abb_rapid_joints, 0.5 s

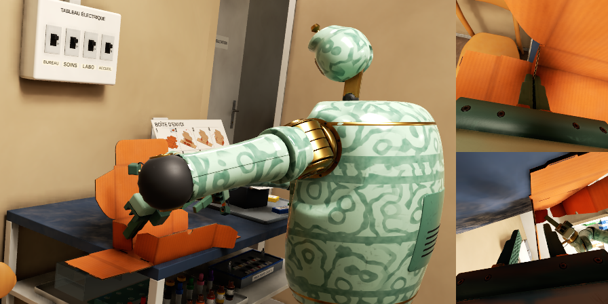R joints 60 34 -67 89 -73 52 -78, 495 4 944, -1 94 -34, -100 1 8, 40. L joints 62 75 -72 137 63 -82 90, 445 297 935, 58 0 -81, -3 -100 -1, 2. Torso joints 314. Base. Camera -373 1201 1317, 53 -84 -14, -83 -55 12
T_ROB_R: MoveAbsJ [60.2,33.9,-67.3,89.4,-72.6,52.2,-78.5], vmax, fine, tool0;
T_ROB_R: g_MoveTo 39.6;
T_ROB_L: MoveAbsJ [62.5,74.9,-72.1,136.8,62.8,-82.3,90.5], vmax, fine, tool0;
T_ROB_L: g_MoveTo 1.8;
Set_torso [314.1];
Set_base [0.0,0.0,0.0];

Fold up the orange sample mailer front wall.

T_ROB_R: MoveAbsJ [59.9,23.5,-70.5,83.1,-75.7,46.0,-71.9], vmax, fine, tool0;
T_ROB_R: g_MoveTo 23.1;
T_ROB_L: MoveAbsJ [62.4,74.2,-72.5,135.4,63.9,-82.4,89.4], vmax, fine, tool0;
T_ROB_L: g_MoveTo 0.0;
Set_base [-0.1,0.0,0.0];
